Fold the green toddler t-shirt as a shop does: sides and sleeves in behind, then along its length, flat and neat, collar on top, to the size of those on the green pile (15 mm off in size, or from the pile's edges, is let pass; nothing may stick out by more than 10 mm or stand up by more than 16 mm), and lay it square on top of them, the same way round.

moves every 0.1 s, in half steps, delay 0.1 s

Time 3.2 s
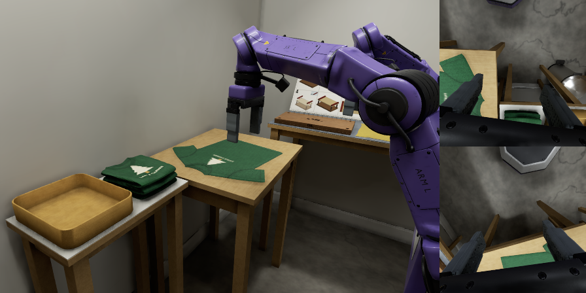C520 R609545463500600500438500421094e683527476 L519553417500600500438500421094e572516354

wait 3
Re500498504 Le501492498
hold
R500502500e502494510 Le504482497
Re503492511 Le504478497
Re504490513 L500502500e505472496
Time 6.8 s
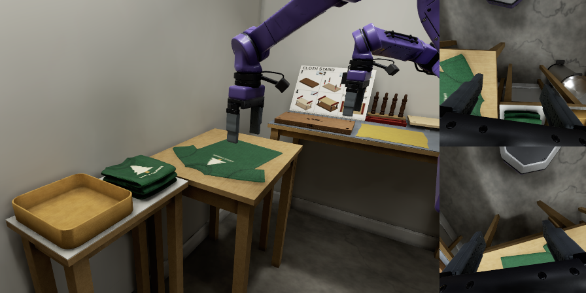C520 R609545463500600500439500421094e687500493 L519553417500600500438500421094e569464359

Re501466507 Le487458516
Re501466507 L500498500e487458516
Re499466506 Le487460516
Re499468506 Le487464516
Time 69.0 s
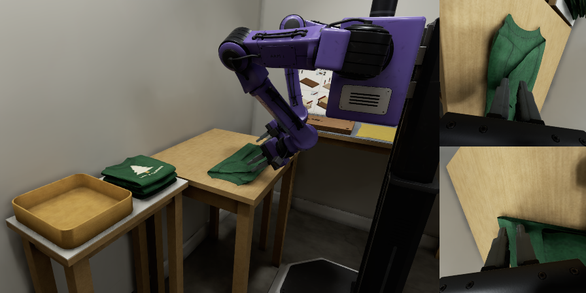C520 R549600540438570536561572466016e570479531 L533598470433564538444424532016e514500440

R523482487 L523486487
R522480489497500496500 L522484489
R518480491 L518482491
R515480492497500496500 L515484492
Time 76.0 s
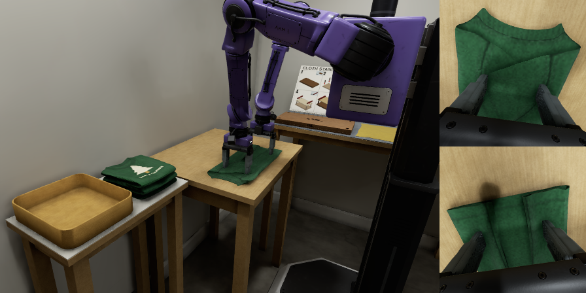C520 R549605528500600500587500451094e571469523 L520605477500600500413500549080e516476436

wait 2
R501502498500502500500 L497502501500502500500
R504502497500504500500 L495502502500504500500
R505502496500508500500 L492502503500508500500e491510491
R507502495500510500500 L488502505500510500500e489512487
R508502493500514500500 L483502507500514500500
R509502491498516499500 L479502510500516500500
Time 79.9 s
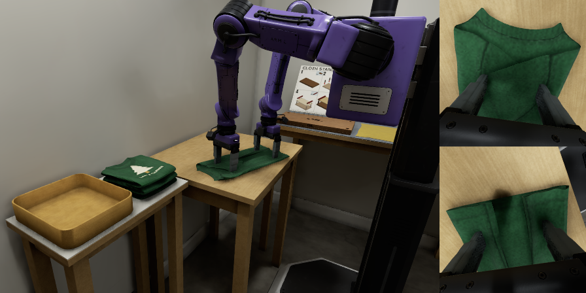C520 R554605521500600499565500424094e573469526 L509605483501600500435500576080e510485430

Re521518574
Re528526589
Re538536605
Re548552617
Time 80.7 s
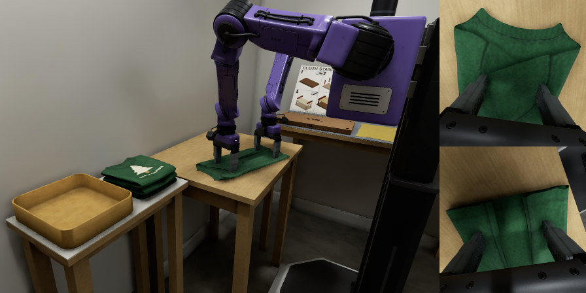C520 R554605521500600499565499424094e584479554 L509605483500600500435500576080e510485430

R502502492500510500500 L488502510500512500500
R504502488500514500500 L485502512500516500500
R506502485500520500500 L481502515500518500500
R507502481500522500500 L480502517500520500500
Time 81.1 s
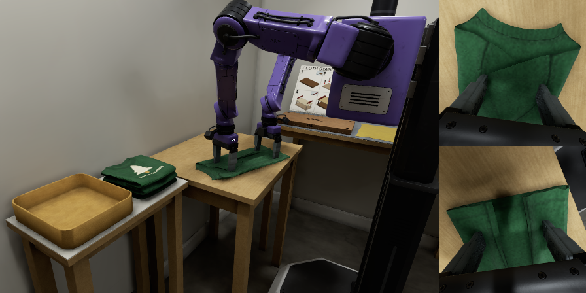C520 R554605520500600500561500421094e586482558 L508605484501600500439500579080e510486430

R506502480500524500500 L479502519502522501500
R507502479500524500500 L481502519502524501500
R507502479500524500500 L480502521500524500500
R505502478500524500500 L482502522500524500500
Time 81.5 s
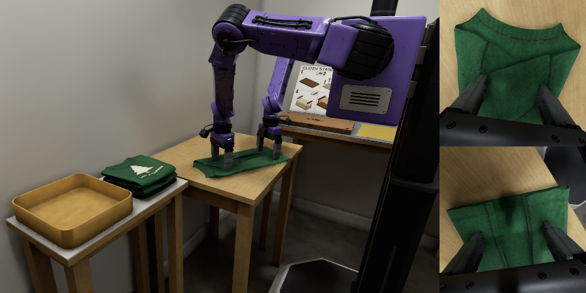C520 R555605517500600500551500414094e584481556 L505605487500600500448500586080e510488430

R505502478500522500500 L482502522500524500500
R503502477500524500500e491504491 L482502522500524500500
R503502477500524500500e491504491 L484502523500524500500
R503502477500524500500 L484502523500524500500
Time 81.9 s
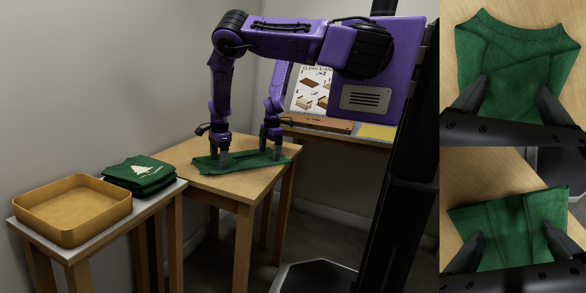C520 R556605514500600500540500408094e582481553 L503605490501600500460500592080e509492430

R502502479500524500500 L485502524502524501500
R500502478500524500500 L485502524502524501500
R499502475500524500500 L485502524502524501500
R499502475500524500500 L485502524500524500500
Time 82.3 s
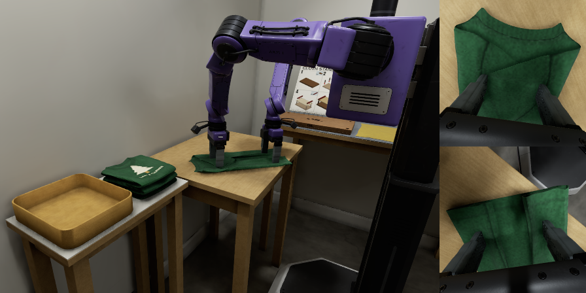C520 R557605511500600500528500404094e581481551 L500605494501600500472500596080e510494431

R498502474500524500500 L487502525500524500500e502526505
R497502476500522500500 L489502526500524500500
R497502476500524500500 L490502524500524500500
R497502476500524500500 L490502524500524500500
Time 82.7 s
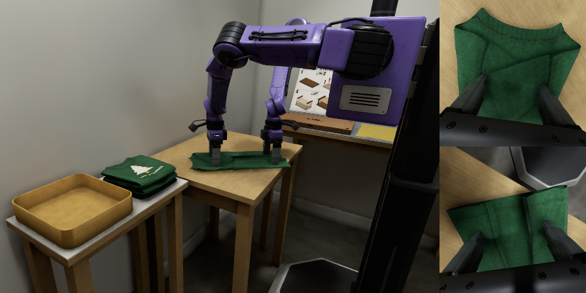C520 R556605507500600500515500401094e579481549 L498605497501600500484500599080e510498432

R495502475500524500500 L492502525502524501500
R495502475500524500500 L492502525502524501500
R492502476500524500500e489506486 L492502525502524501500
R492502476500524500500 L494502524500524500500
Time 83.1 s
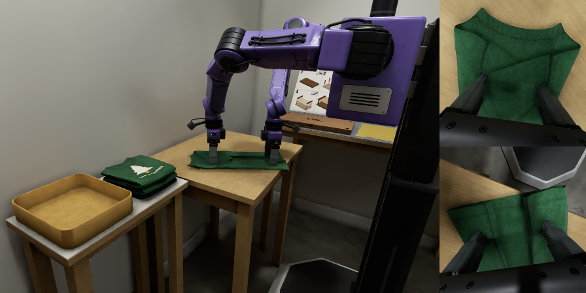C520 R556605503500600500503500400094e577481545 L497605501500600500497500600080e511501434

R490502475500524500500 L494502524500524500500
R490502475500524500500 L496502525500524500500
R490502475500524500500 L496502525500524500500
R490502475500524500500 L496502525500524500500
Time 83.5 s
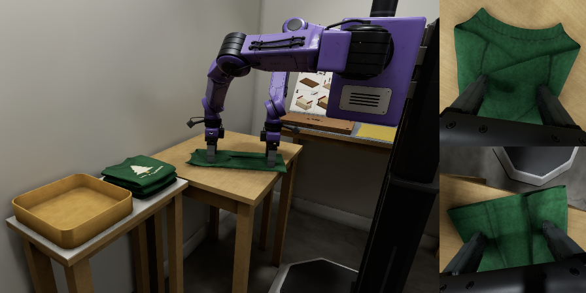C520 R555605499500600500490500401094e575482543 L496605505501600500510500600080e512504437

R489502474499522502500 L496502525502524501500
R489502474499524502500 L499502524502524501500
R488502476500524500500e490506484 L501502525502524501500
R486502475500524500500e490506484 L501502525500524500500
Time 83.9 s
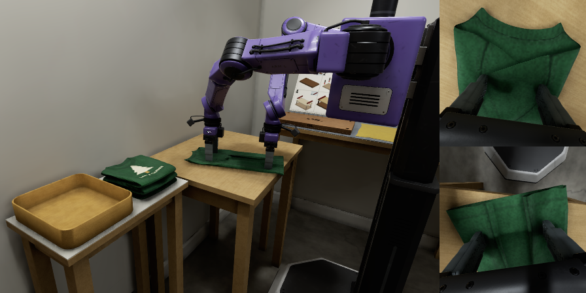C520 R553605495500600500477500403094e573482540 L496605508500600500523500597080e514506439

R483502476500524500500e490508484 L501502525500524500500
R482502475500524500500e490508481 L501502525500524500500
R481502472500524500500 L502502526500524500500
R480502474500524500500 L501502523500524500500
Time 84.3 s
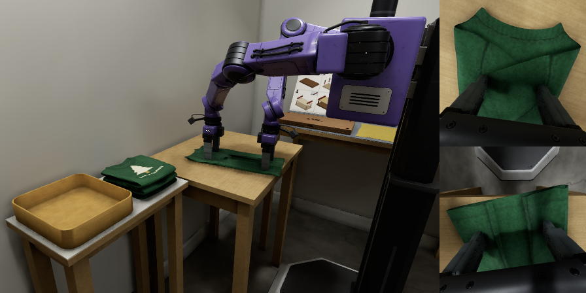C520 R551605491500600500465500406094e572483537 L496605512500600500535500594080e516509442

R482502477500524500500 L504502522500524500500
R490502481500520500500 L507502517502520501500
R499502484 L513502509502514501500
R513502484 L518502500
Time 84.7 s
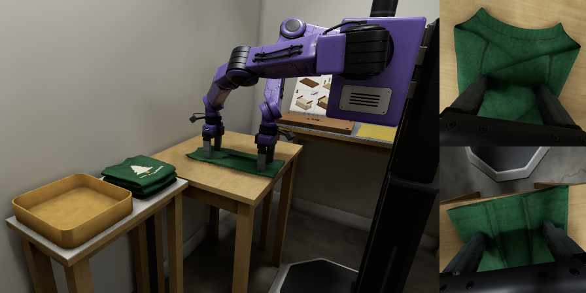C520 R548605488500600500453500411094e570483534 L497605515500600500546500589080e519511445

R522502484 L525502490
R529502483e497498489 L528502485
R527502487e498504499 L527502482
R523502490e500506504 L522502484
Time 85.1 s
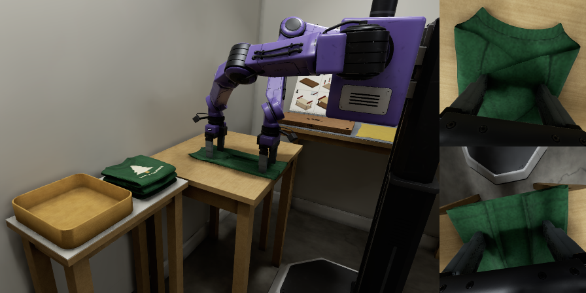C520 R551605485500600500451500413094e569483531 L500605515500600500549500587080e518509443

R514502494e500506504
R506502497500500500500e500506504
hold
R503502499
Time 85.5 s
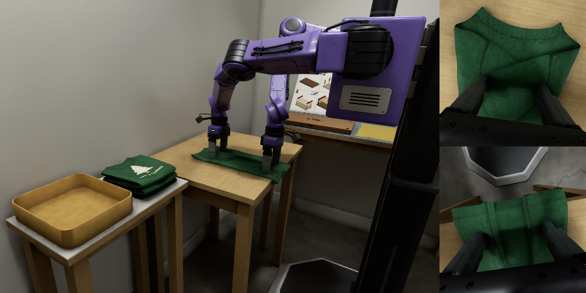C520 R553605484500600500451500413094e569483532 L502605513500600500549500587080e516507442

hold
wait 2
R500498500 L501498498
R500494500 L501492498
R500486500 L500486500
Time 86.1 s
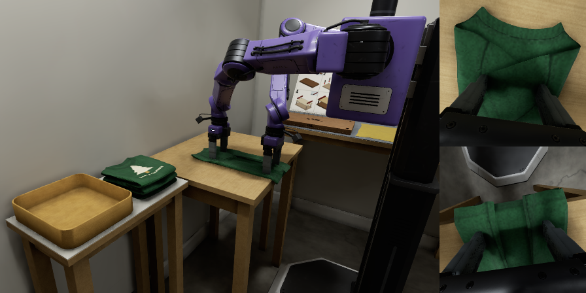C520 R553605484500600500451500413094e569483532 L502605513500600500549500587080e516506442

R500478500 L500478500
R500470500 L500472500e493484492
R500464500 L500466500e491484491
R500464500 L500468500
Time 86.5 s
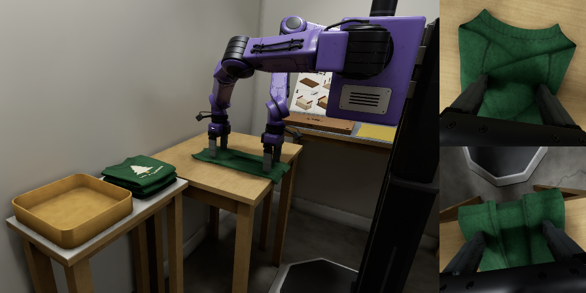C520 R553602484500600500451500413094e570481533 L502602513500600500549500587080e515504441

R500468500 L500470500
R500474500 L500476500
R500480500 L500480500
hold
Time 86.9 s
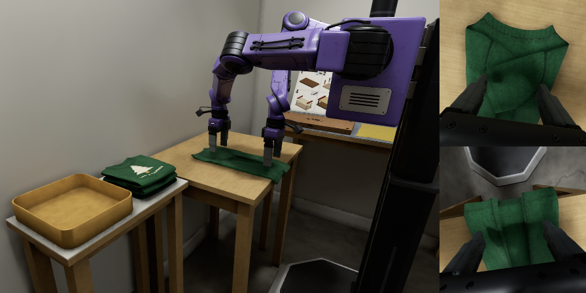C520 R553597484500600500451500413094e572477534 L502597513500600500549500587080e514502440

R500494500
hold
hold
B499500500
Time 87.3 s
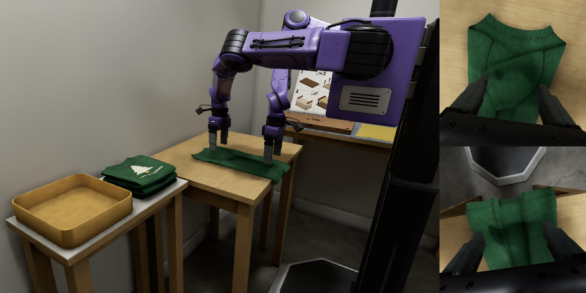C520 R553596484500600500451500413094e572476534 L502596513500600500549500587080e514501440

B490500500
B475500500
B461500500
B453500499
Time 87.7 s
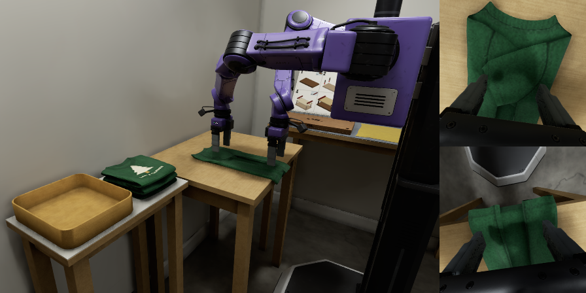C520 R558596481501600499451500413094e576476532 L507597510501600500549500587080e518501437

B453500499
B462500499
B479500500
hold
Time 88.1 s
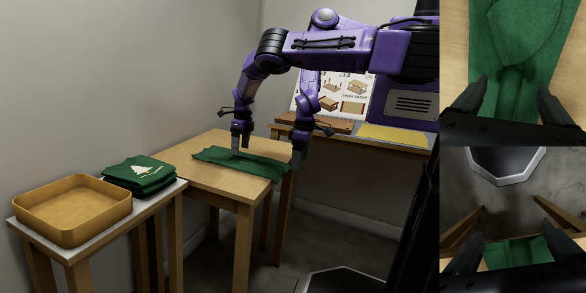C520 R576595471500600500451500413094e593476522 L525595500499600501549500587080e535501428

hold
hold
hold
hold
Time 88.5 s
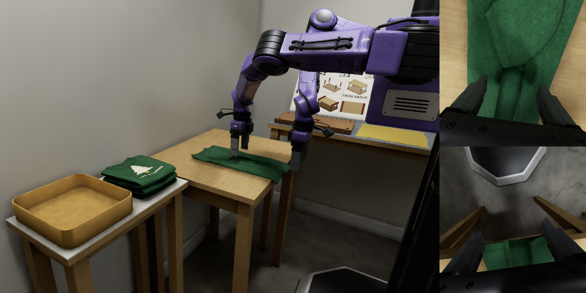C520 R575596472500600500451500413094e594476522 L524596501500600500549500587080e536501427

hold
hold
hold
hold
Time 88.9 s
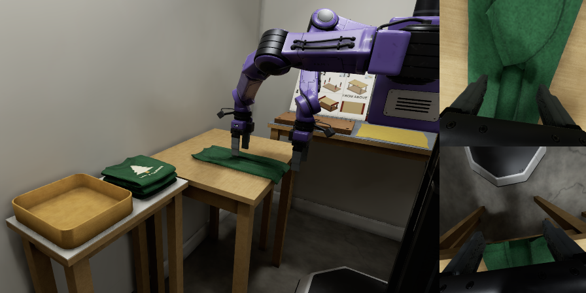C520 R575596472500600500451500413094e594476522 L524596501500600500549500587080e536501427

hold
R504498502503496499495 L501494494500496500495
R503498506503492499500 L499492488503492499500
R505498512505486498495 L498484479503484499495
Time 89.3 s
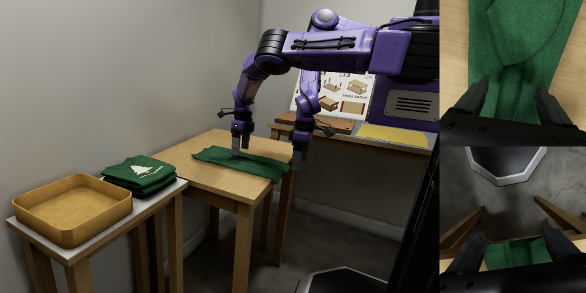C520 R576596472500600500452500412089e594476522 L524595500500600500549500587075e536501427

R505496516508480497500 L497478471505478498500
R508496520511474497495 L499470463506470497495
R511494522513470496500 L501470458508466497500
R512496524514468494495 L503472454508464497495
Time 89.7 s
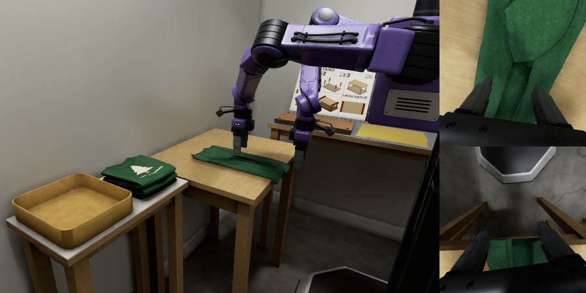C520 R576595474501600505462505408079e594475521 L524592496501600503537497593065e533496423

R512496524516466495500e499496493 L505476455508462497500
R512498524517468498495 L510484455511462497500
R511498522515468501500 L514490460513464496500
R511498522516470504495 L517496459515466497500
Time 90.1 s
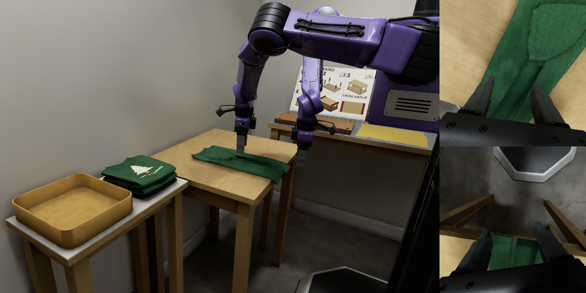C520 R578595478502599513479513403069e594474520 L525588489501600509518491598060e530489415

R510498523517472506500 L521498459517466498500e489474447
R512500524519472507496 L524500458519466498500e493470449
R511500526519472507500 L526500457520466497500
R511500526519472507500 L527500456520466497500
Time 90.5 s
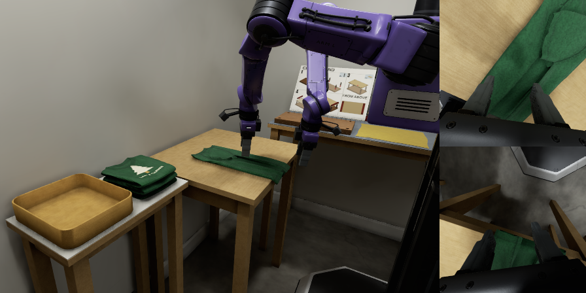C520 R580594481496597522493522403060e594472516 L527588482499598519499481598060e528484406

R512498524518472509500 L529500457520466497500
R510498523516474508500e497494476 L531500457519466498500
R511500522516472508500e497504489 L534500457519466498500e505468469
R510500521517472506500e495514502 L535500458519466498500
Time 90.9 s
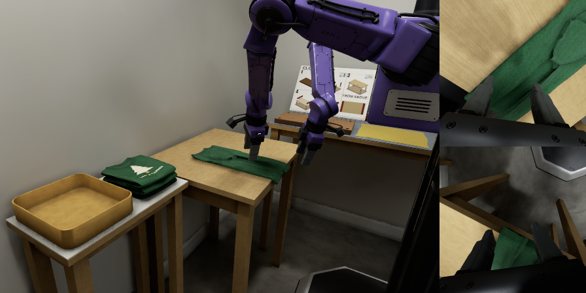C520 R582594485488595530507531405060e593470511 L532588476496596529481471594060e529478400

R509500518519472507500e492516498 L537500458520466497500
R505500516518474509500e491520500 L535500462520468497500
R503500513518472509500e491524504 L537500463521466498500
R502500510518472509500e491530509 L535500466521466498500
